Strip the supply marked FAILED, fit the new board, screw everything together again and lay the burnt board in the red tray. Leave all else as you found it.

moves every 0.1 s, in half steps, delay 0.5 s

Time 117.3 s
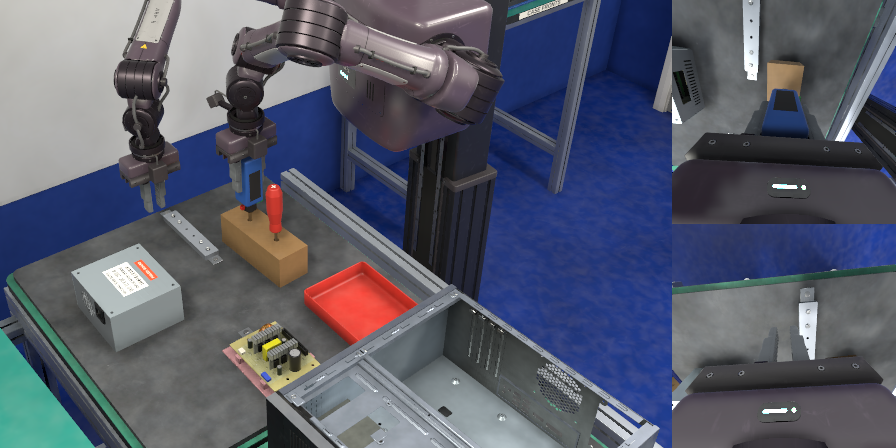C537 R409778625500600500579500562017e423677687 L460757618499600501575500566043e494647562

R467482419 L504454500
R477490440 L504430500e524462494
R485494462 L504416500e530454494
R494498484 L502418496e532460492
R500498496498500502500 L496432490
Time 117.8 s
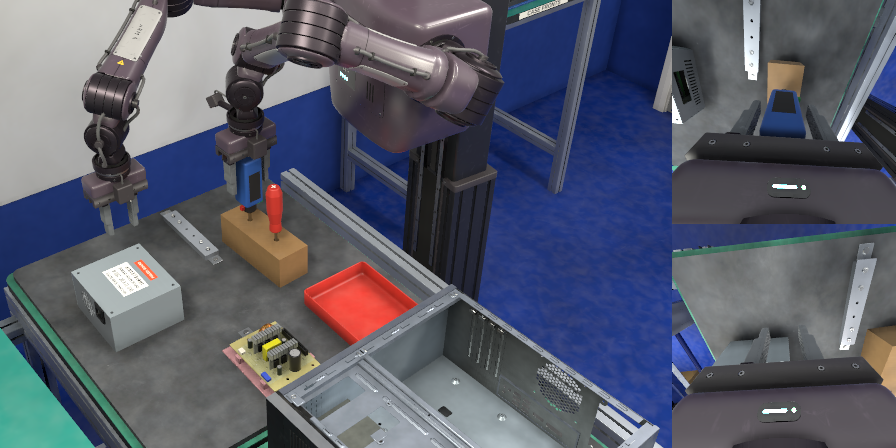C537 R397772598500600501579499562055e425676659 L460756618499600501575500566066e495646562

L484454470
L475478450500500500495
L465502429500502500500
L457518417
L455530413498502500500e498514480
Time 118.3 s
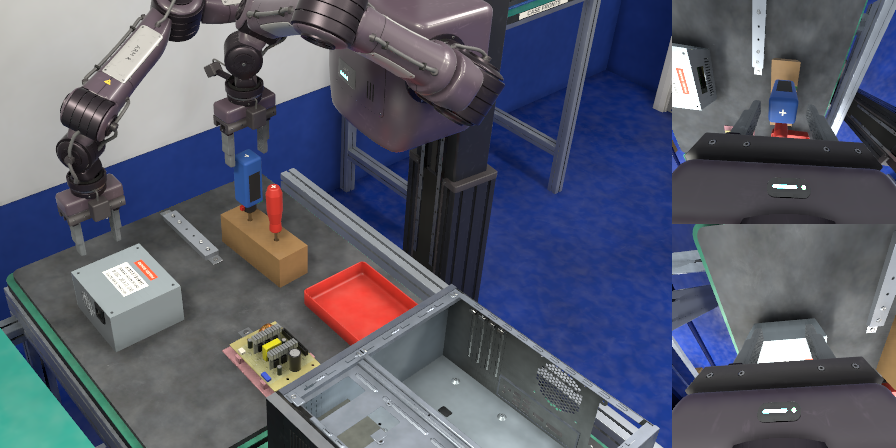C537 R392770586500600501579499562061e430678646 L460736617498600501575500566066e503636559

L457538415498502500500e494516486
L459542417
L459544419500502500500
L459546419
L459548421498502502500
